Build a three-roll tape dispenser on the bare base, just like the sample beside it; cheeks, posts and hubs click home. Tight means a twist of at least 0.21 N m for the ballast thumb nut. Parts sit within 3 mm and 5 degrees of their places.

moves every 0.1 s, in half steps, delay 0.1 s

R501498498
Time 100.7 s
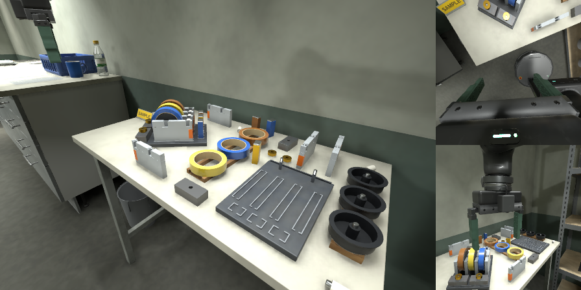C528 R397516385500600500557500418110e385420301

B503498503
B511493512
B523487523
B534481534
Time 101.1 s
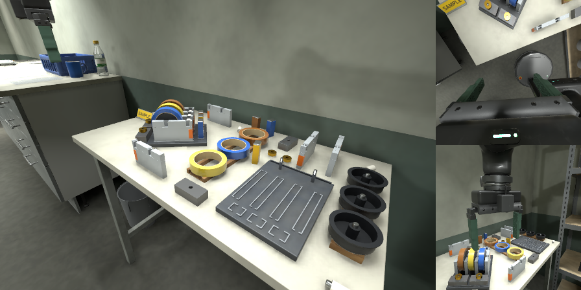C528 R398516386500600500559500420110e389420302

B543476544
B550472551
B555470555
B557470557
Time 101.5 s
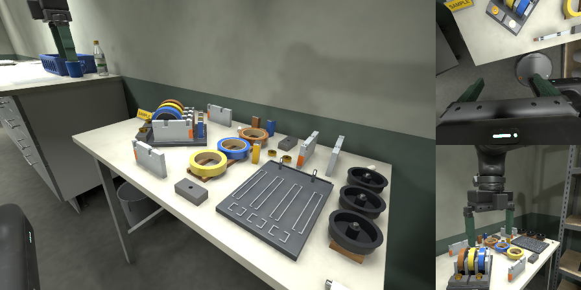C528 R404516391500600500570500429110e407420306

B556470557
B552472554
R500500497 B547474549
B539478541
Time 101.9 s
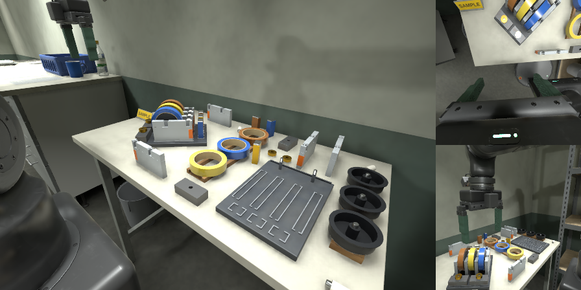C528 R409516398500600500581500441110e426420315

B530483531
B519490519
B507496508
hold
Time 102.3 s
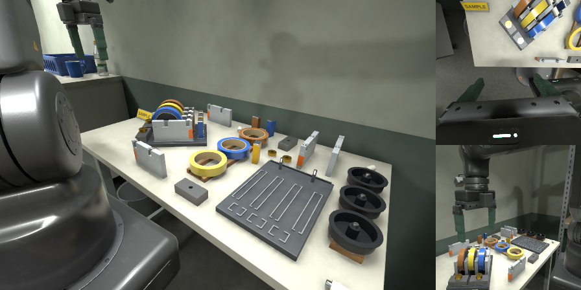C528 R411516401500600500585500447110e433420319

hold
hold
hold
hold
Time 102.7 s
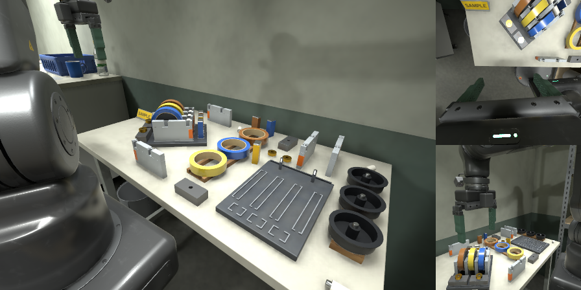C528 R410516401500600500585500447110e432420319

hold
R507506493500506500460
R515514487500516500460
R530528476500530500460
R541540468500544500500
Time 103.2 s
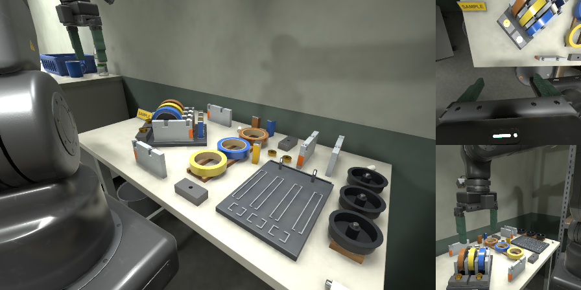C528 R412519399500600500580500440110e433420318

R550550459500554500500
R556556455500560500460
R559560452500564500464
R559562452500566500500
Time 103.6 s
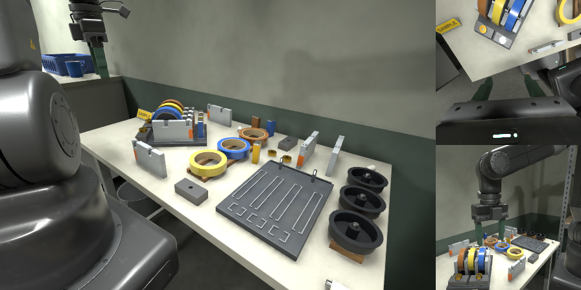C528 R423530390500600500549500413070e436419315

R559562452500566500500
R561562451502566499500
R561562451502566499500
R559562452500566500500
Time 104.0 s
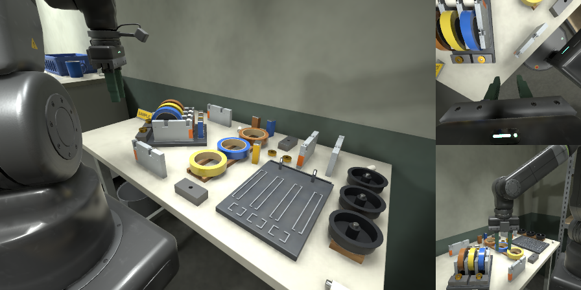C528 R436544380500600500501500400036e438419316

R558562453500566500500
R556560455500562500500
R550552459500554500500
R541542465499546498500
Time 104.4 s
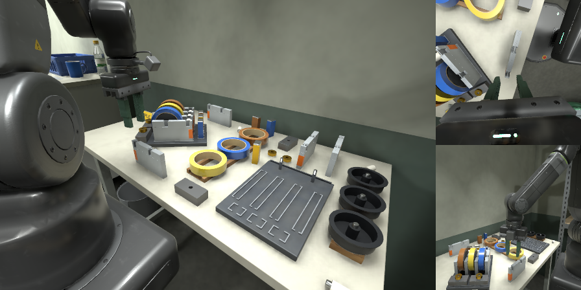C528 R448557370499600500456500410036e440421322

R528528477499532498500
R517516486500518500500
R508506494502508499500
hold
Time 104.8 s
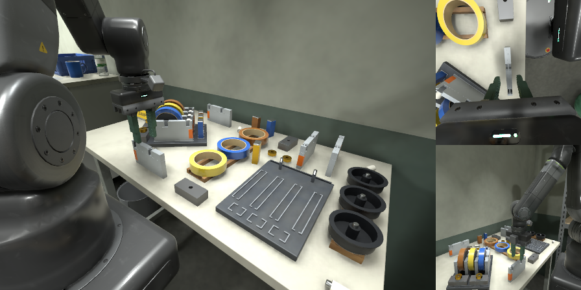C528 R453562366499600500438500422036e441422326

R499500498
hold
hold
hold
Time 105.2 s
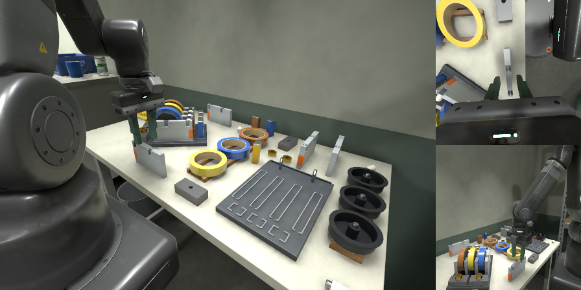C528 R453563366500600500438500422036e441422326

R502510499
R502522499
R499540498
R497550500
R497554500
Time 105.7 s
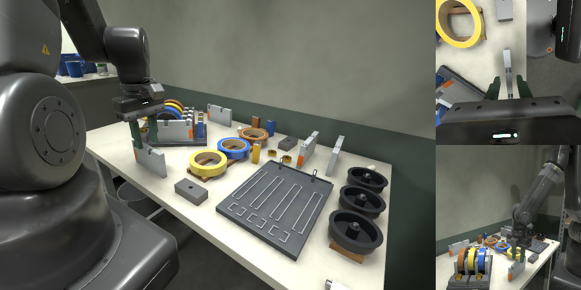C528 R453569366500600500438500422036e440425336

R499548498
R500534497
R500520497
hold
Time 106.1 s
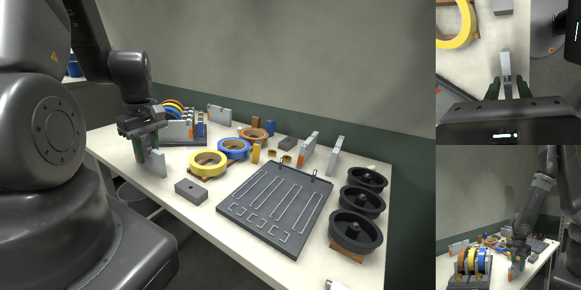C528 R453578366500600500438500422036e439430346

hold
hold
R502500499500500500464
hold
hold
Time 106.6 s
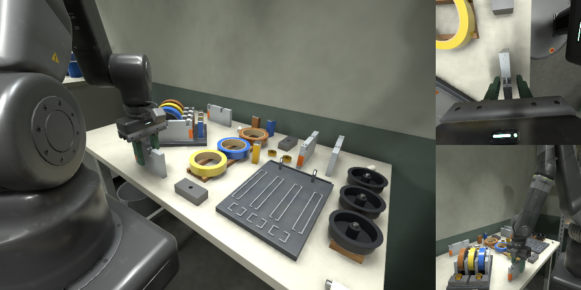C528 R453579366500600500438500422036e439431347

hold
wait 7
R500498497
hold
hold
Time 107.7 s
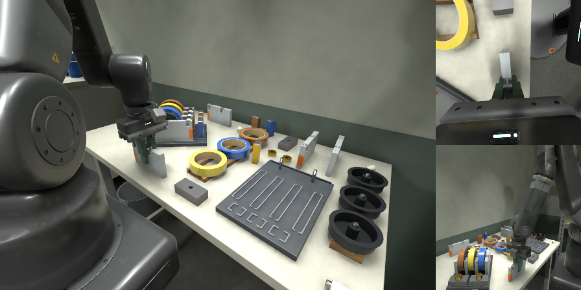C528 R453579366500600500438500422014e439431346

R500498500
R500496500
R502486499
R500474497
R502452496
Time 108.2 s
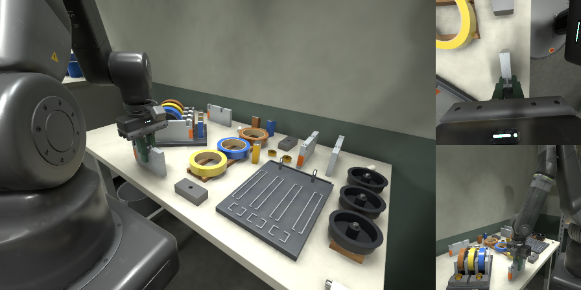C528 R453576366500600500438500422014e439429343

R509430496500498500500
R523420488500490500500
R540422481498482501500
R562440473498470501500
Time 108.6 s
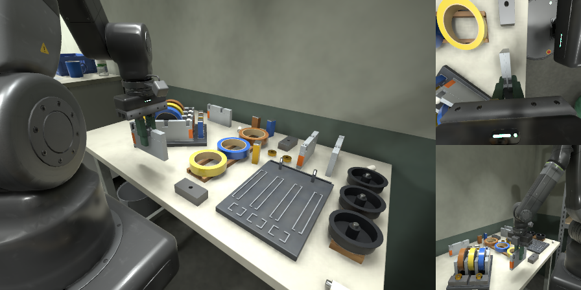C528 R458560364500600500443500418014e443420322

R580460464500462500500
R591480459500458500500
R597492457499456498500
R599500456499454498500
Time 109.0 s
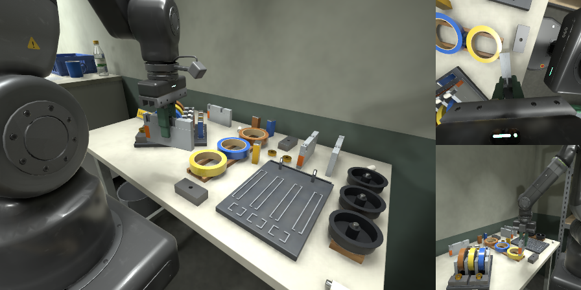C528 R476555356499600500470500405014e449419313

R599502456500452497500
R599502456500452497500
R602500456499454498500
R602502456499454498500
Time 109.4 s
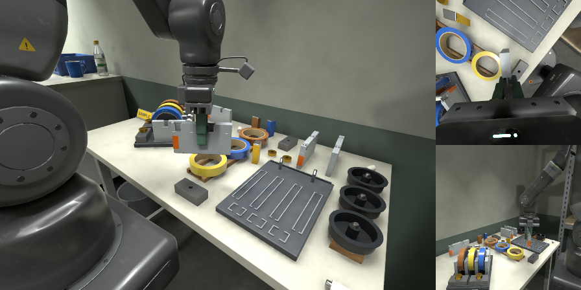C528 R497555346499600500504500400014e457419314

R599502456499452498500
R599502456499452498500
R599502456499454498500
R599502456499454498500
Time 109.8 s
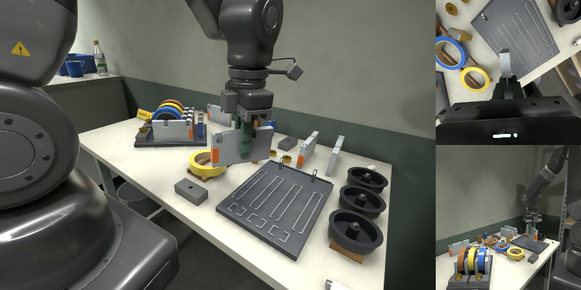C528 R518555337499600500538501408014e469422315

R599502456499454498500
R596510458499454498500
R590518460499458498500
R574534466500464500500
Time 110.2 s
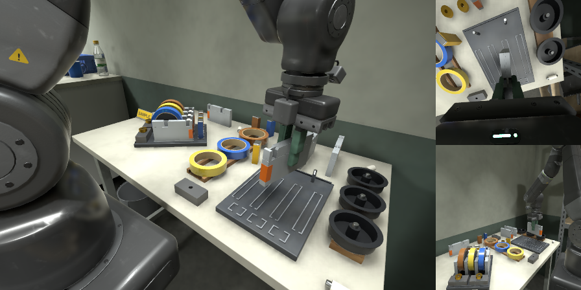C528 R538557328499600500566500425014e482426315

R559548472500472500500
R540556484499482498500
R521554492499488498500
R508542497
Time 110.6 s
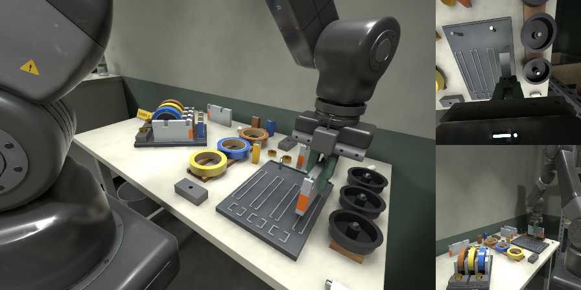C528 R548568324499600499577501436014e496433318

R500526497
R497512500
hold
hold
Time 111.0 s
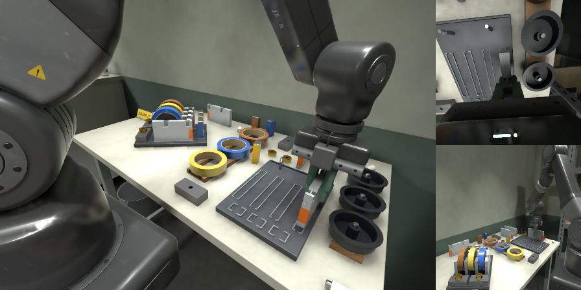C528 R548572324499600499577500437014e499435319

hold
hold
hold
hold
R494498499
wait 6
R497500500502500499500
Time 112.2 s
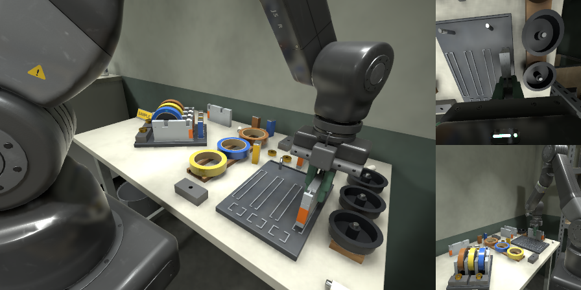C528 R548572324499600499577500437014e499435319

R496502501
R496506501
R497510500
R497514500
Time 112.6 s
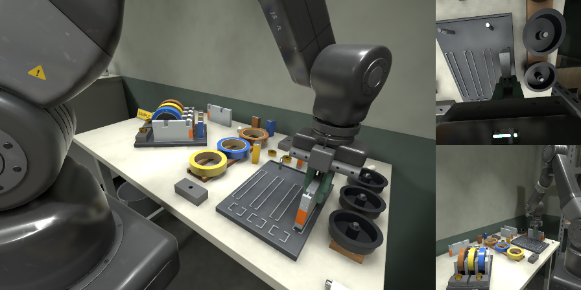C528 R548573324499600500577500437014e500436319

R497516500
R497518500
R497522500
R497524500
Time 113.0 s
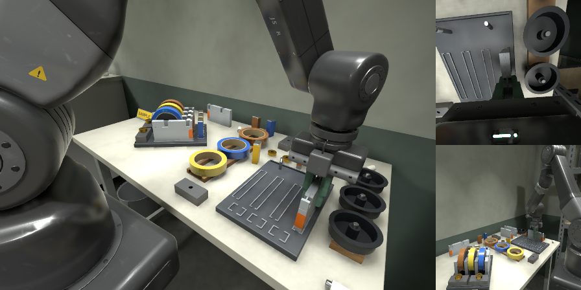C528 R548575324500600500577500437014e501436320

hold
R497516500
R497506500
R497498500
R497490500
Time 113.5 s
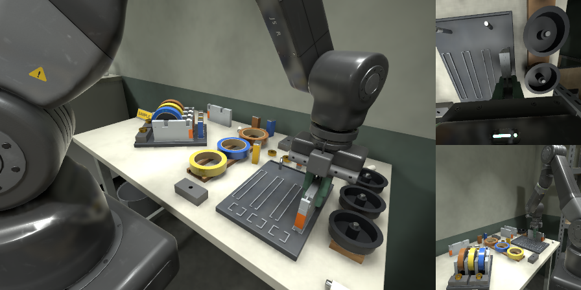C528 R548575324500600500577500437014e501436320

hold
hold
hold
R497490500500500500514
hold
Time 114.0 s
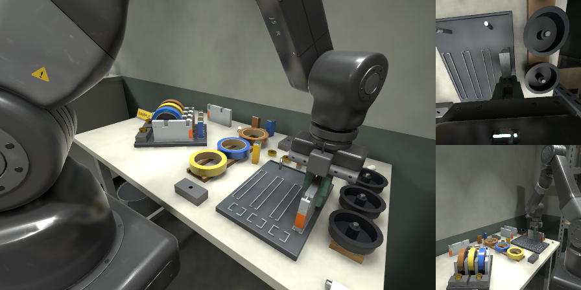C528 R548575324500600500577500437014e500436320

hold
hold
hold
hold
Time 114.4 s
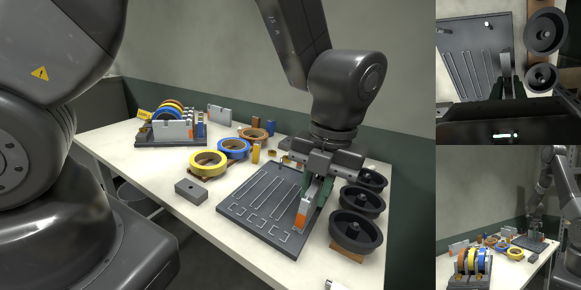C528 R548573324500600500577500437028e500435320

hold
hold
hold
R497488500
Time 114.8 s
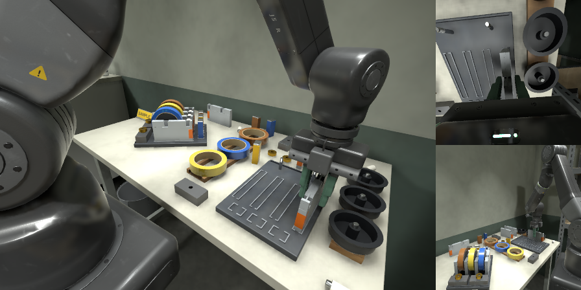C528 R548574324500600500577500437028e500436320

R498474501
R500450503
R500434507
R506430523
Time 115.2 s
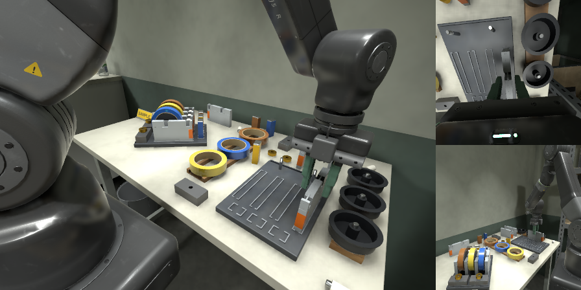C528 R548564325500600500577500436028e493431317

R514440544500498500508
R523466570
R529490588
R532506595
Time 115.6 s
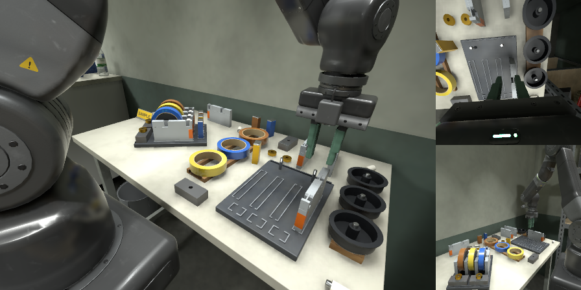C528 R553556338500600500578500437036e491431321

R533512597
R533514597
R534514599502498499500
R533514597
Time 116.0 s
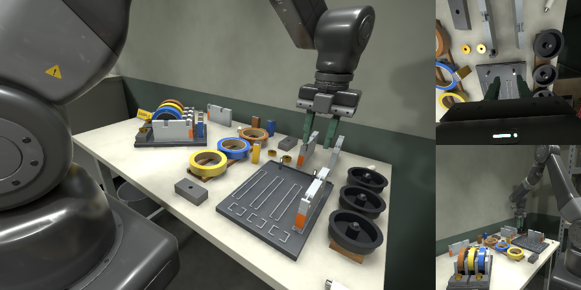C528 R560559359500600500578500438036e497439333

R531512591
R526510580
R521508566500498500500
R514506547
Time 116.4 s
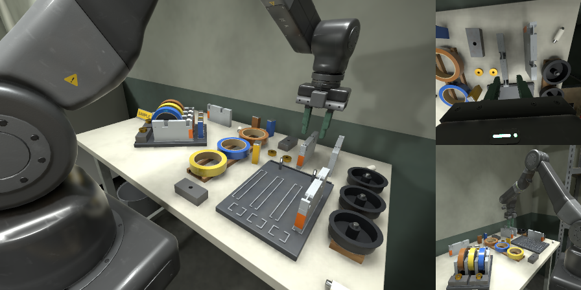C528 R566562377500600499579500438036e501447343

R510504527
R504500512502500499500
hold
hold
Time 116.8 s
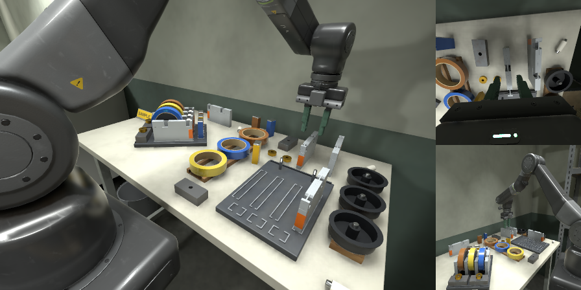C528 R568563381500600500579500438036e502449345

hold
hold
R499508498
R499520498
R499538498
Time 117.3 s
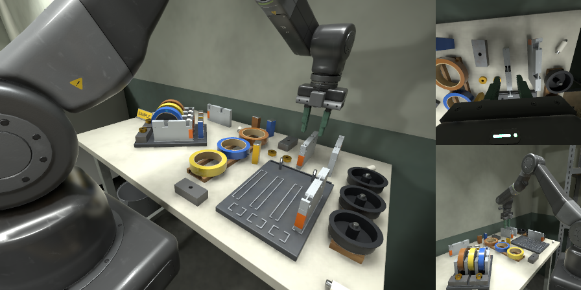C528 R568565381500600500579500438036e503450345

R498550501
R498554501
R498548501
R499534498
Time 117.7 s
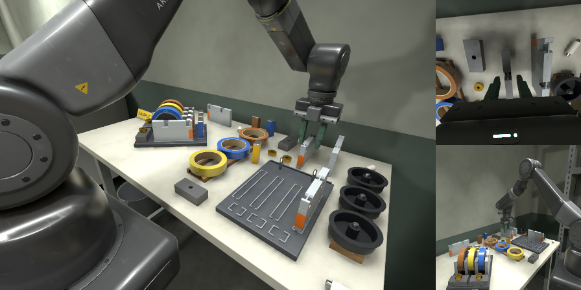C528 R568576381500600500579500438036e507456349

R499520498
hold
hold
R497498500500500500464
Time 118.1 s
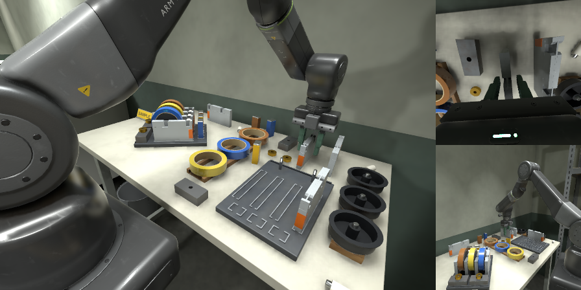C528 R568578381500600500579500438036e508457349

R497498500
hold
hold
hold
hold
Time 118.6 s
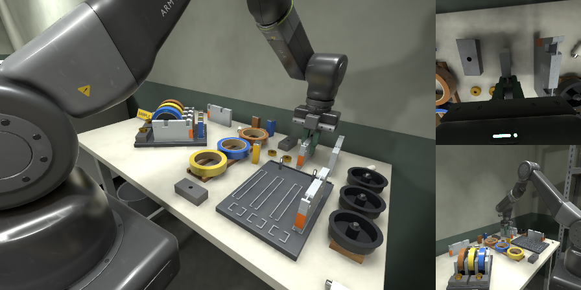C528 R568579381500600500579500438014e508457349

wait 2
R499488498
R499472498
R495450494
R491434487
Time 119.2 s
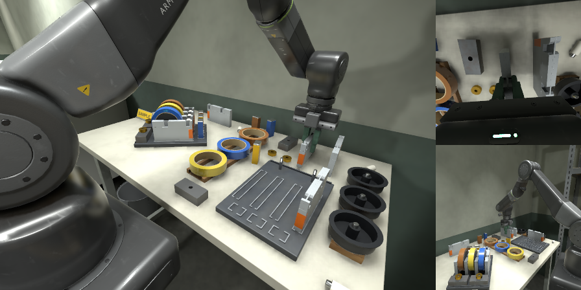C528 R568575381500600500579500438014e506454348

R482426471
R470430455500502500500
R460446438
R454464422
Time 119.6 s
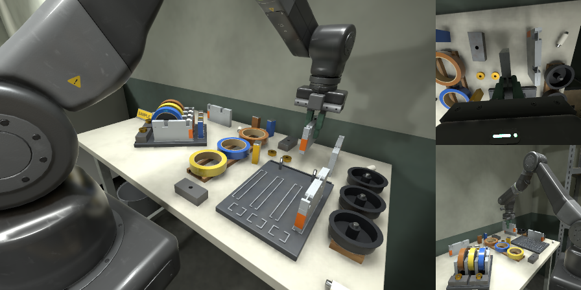C528 R564560374500600500578500438014e498442339

R450480413
R446488411
R446490411500502500500
R447492413
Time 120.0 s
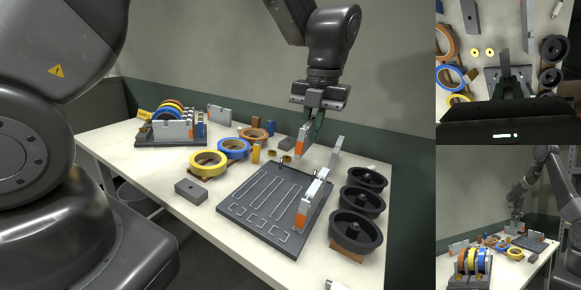C528 R553557355500600500578500438014e490433328

R448500414
R450510420
R458526432498502501500
R467542447
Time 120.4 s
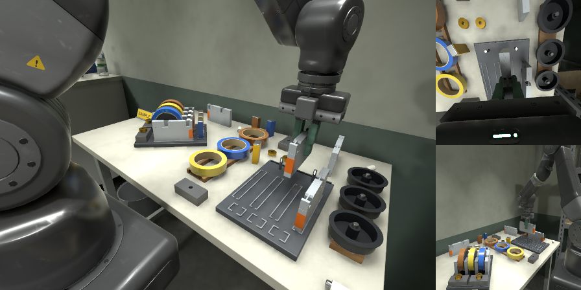C528 R543558338500600501578500437014e486428320

R478550466
R486550481
R493540490
R498526497
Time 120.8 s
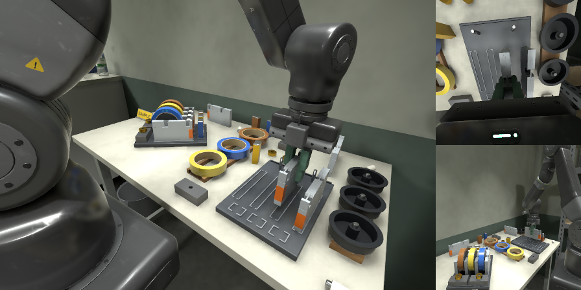C528 R539569331499600500577500437014e492432322

R499510498
hold
hold
R498498501
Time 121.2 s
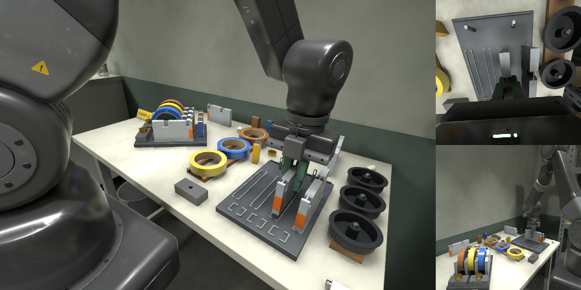C528 R539571331500600500577500437014e493432322

hold
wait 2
R497506500
R498514501
R498518501
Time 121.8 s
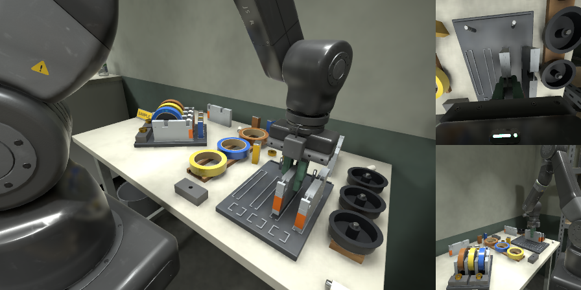C528 R539572331500600500577500437014e494433323

R497518500
R497520500
R498526501
R498526501
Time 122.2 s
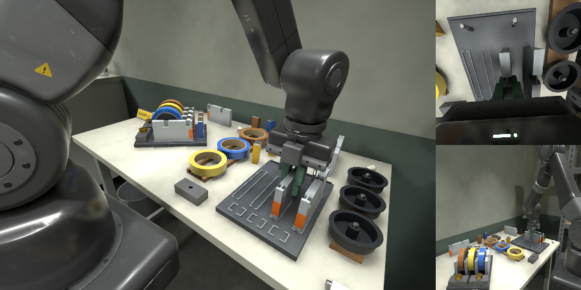C528 R539574331500600500577500437014e496435324

hold
R498518501
R498508501
R498500501
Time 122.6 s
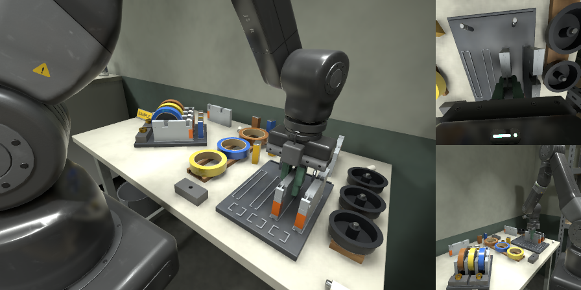C528 R539574331500600500577500436014e495435324

R498492501
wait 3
R498492501500500500514
hold
hold
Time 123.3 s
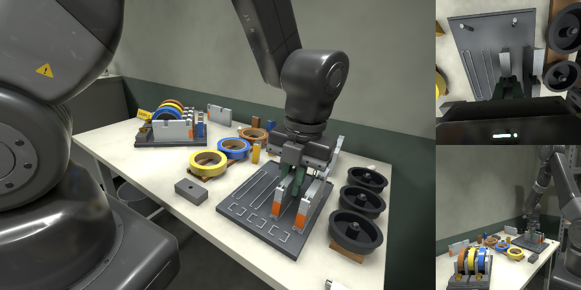C528 R539574331500600500577500436014e495434324

hold
hold
hold
hold
